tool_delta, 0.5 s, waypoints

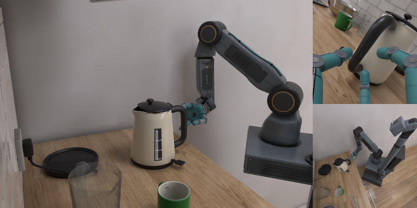R 123 387 1011, -43 0 -90, -90 0 43, 44, tips 0 -31 147, 26 15 147, -26 15 147. Camera 497, 1 30 95, 100 -2 0

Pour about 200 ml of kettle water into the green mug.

R501499551514500500501t500500500i500499500m500500500
